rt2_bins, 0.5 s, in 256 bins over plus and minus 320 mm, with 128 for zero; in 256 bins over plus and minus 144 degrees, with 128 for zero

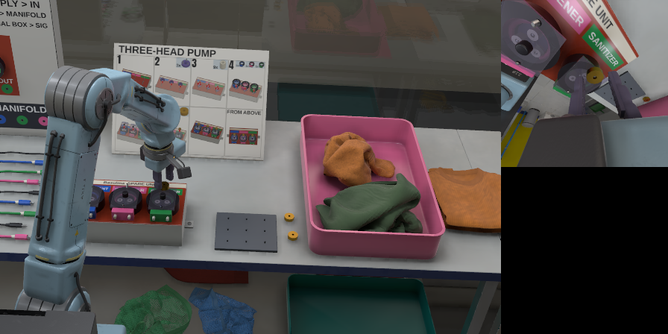R 473 -153 128, 0 0 -100, 84 -54 0, 32. Camera -809 -322 1177, 79 -3 -61, 1 -100 5

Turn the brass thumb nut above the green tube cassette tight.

0 128 122 127 128 128 178 141
